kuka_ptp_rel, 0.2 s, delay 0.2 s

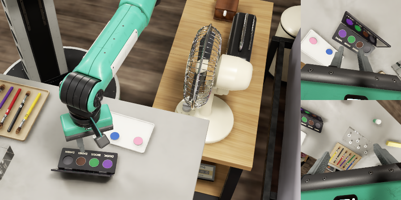R joints 79 49 -58 95 -96 114 -138, 610 -331 258, 0 0 -100, 0 -100 0, 110. L joints 83 -6 -86 49 -99 89 -138, 703 -99 92, 0 0 -100, -20 -98 0, 36. Torso joints 600. Camera 1235 -258 991, -51 32 -80, 50 86 2

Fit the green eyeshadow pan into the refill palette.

R: PTP_REL {A1 0.01, A2 0.01, A3 0.01, A4 -0.06, A5 0.00, A6 0.00, A7 -0.07}
L: PTP_REL {A1 0.52, A2 2.63, A3 1.28, A4 5.84, A5 0.14, A6 1.89, A7 3.11}
L: GRIP(77.4)
